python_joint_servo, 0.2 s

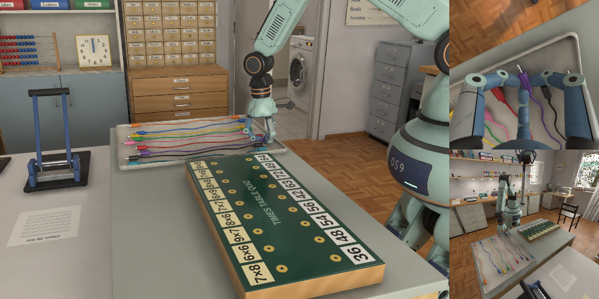R joints 42 45 101 4 35 -83, 340 -337 11, -9 5 -99, 80 60 -4, 14, tips 0 -15 132, 14 9 133, -11 5 131. Torso joints 302. Base. Camera 766 736 436, -25 -90 -37, -96 26 0
arm.servo_j([0.737, 0.794, 1.754, 0.075, 0.615, -1.448])
arm.gripper.move(0.014)
arm.move_thumb(0.000, -0.015, 0.132)
arm.move_index(0.014, 0.009, 0.133)
arm.move_middle(-0.011, 0.005, 0.131)
torso.move(0.302)
base.move(0.000, 0.000, 0.000)

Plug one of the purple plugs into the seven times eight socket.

arm.servo_j([0.737, 0.763, 1.772, 0.069, 0.616, -1.441])
arm.gripper.move(0.000)
arm.move_thumb(0.000, -0.013, 0.131)
arm.move_index(0.010, 0.006, 0.130)
arm.move_middle(-0.009, 0.005, 0.130)
